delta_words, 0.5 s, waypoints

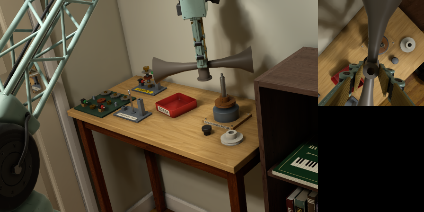R 62 556 1545, 0 100 -1, -15 0 -99, 39. Camera 794, -7 42 91, 99 17 0

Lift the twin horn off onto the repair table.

R left 42 down 109 away 24 tipaway 1 ccw 19 close 11
